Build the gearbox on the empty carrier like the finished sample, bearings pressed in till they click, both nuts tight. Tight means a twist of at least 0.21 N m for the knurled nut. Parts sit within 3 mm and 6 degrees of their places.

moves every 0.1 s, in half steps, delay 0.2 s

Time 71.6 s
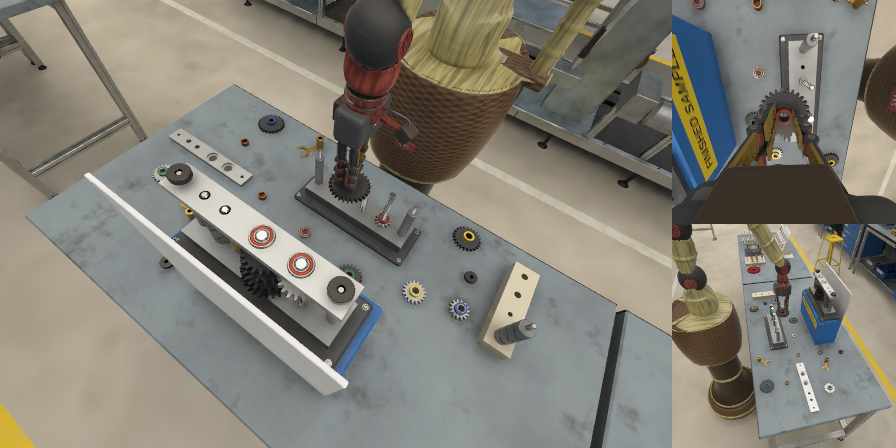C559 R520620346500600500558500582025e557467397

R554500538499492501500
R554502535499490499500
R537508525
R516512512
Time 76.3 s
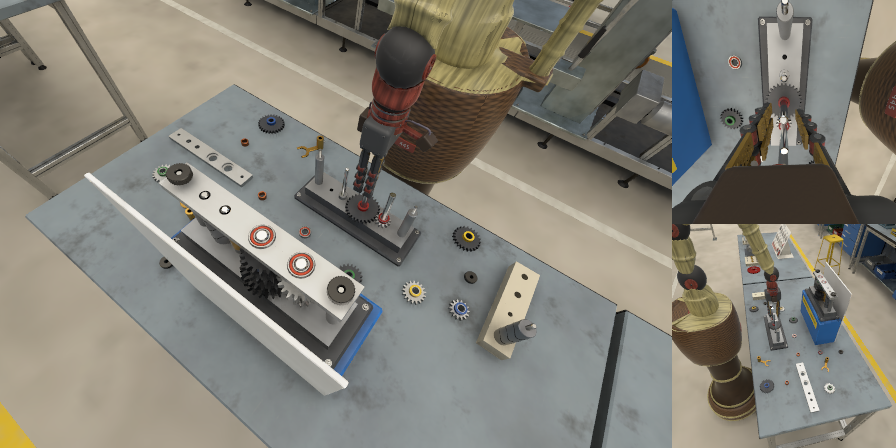C559 R532629354499600499555501584037e559470395

R466498577501578499500
R460514586501580499500
R459526593500578500500
R461530594500576500500
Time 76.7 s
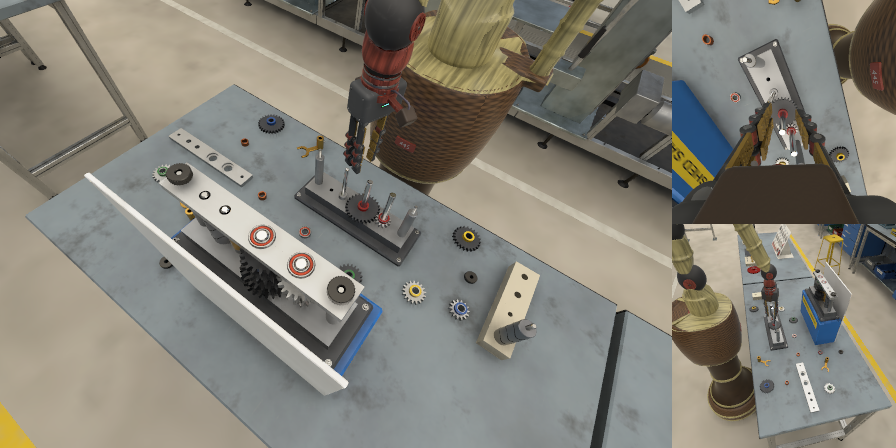C559 R527624366500600500587500550037e561464405

R462534595501576501500
R461534594501576501500
R461536594501574501500
R461536594501574501500
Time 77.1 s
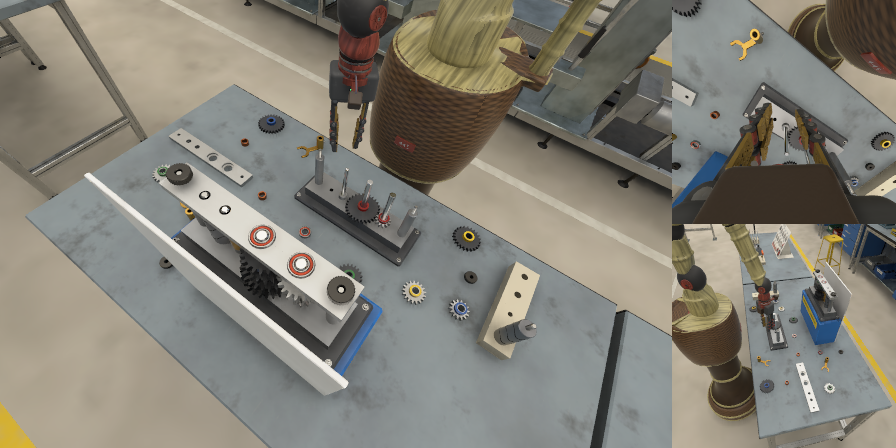C559 R518631385500600499600499497037e553466411

R461538594504576501500
R462542590504576501500
R466548582501576501500
R471550571501572501500
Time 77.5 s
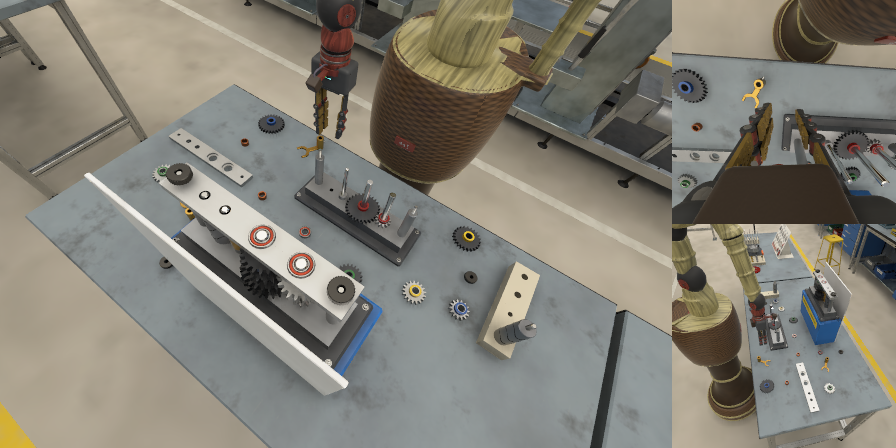C559 R509639404501600499584499445037e542471417

R483546549503558503500
R491536527503540503500
R501520511503522503500
R503504503501508501500
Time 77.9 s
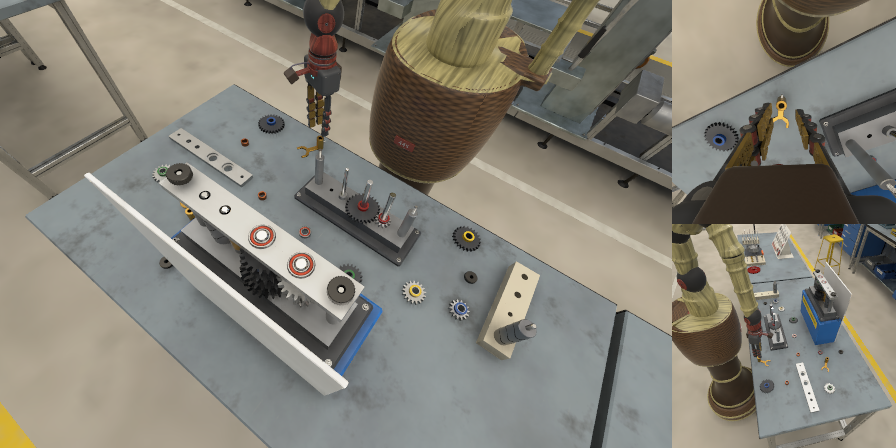C559 R503649416501600499550499414037e530479424

R504498501
hold
R501500501
R503516500500502500500
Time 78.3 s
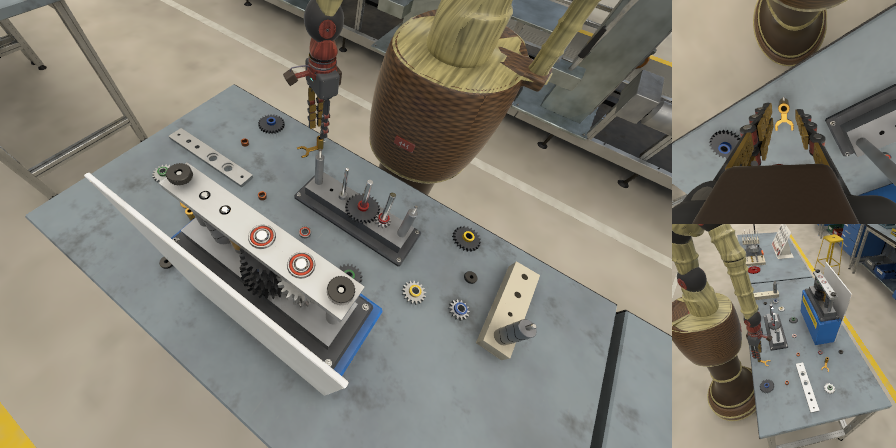C559 R503651417500600500545500411037e528481424

R506534500500504500500
R507544501
R504542501
R504534501
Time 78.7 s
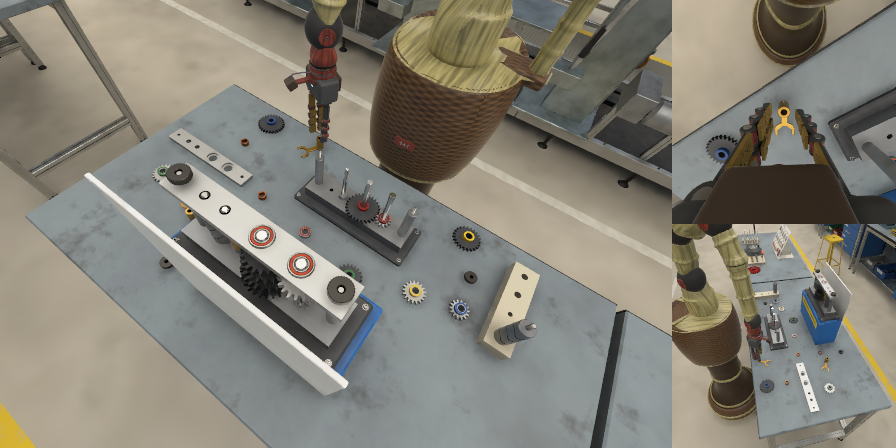C559 R504656417501600500543500410037e525484423

R504524501
R501510501
hold
hold
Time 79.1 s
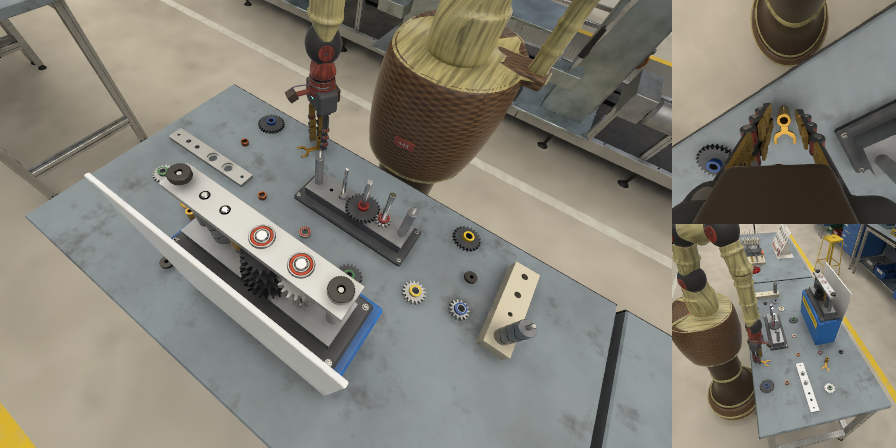C559 R504664417501600500543500410037e520491422

R503496500500500500462
hold
hold
hold
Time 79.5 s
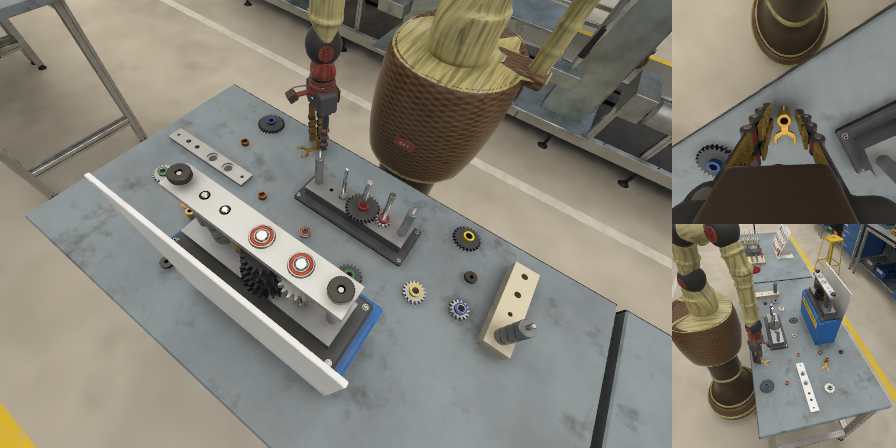C559 R504664417500600500543500410037e520491422

hold
hold
hold
hold
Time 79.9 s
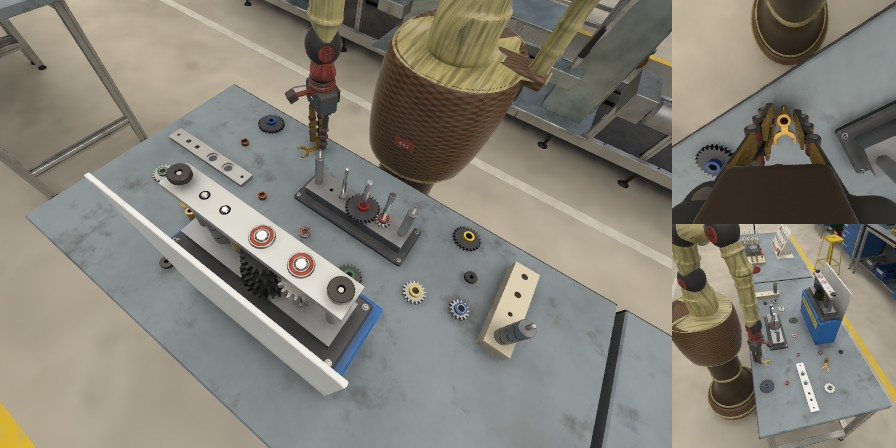C559 R504664417500600500543500410026e520491422

hold
hold
hold
hold
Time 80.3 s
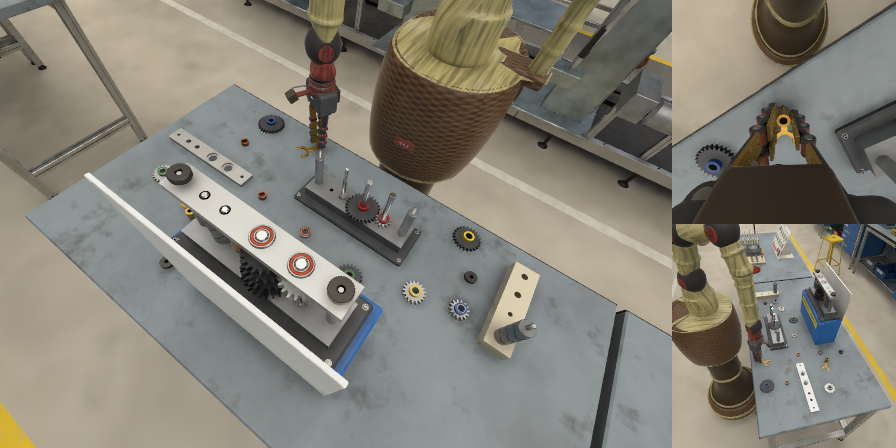C559 R504664417500600500543500410020e520491422

hold
hold
R506496500
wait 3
R503472500499490501500
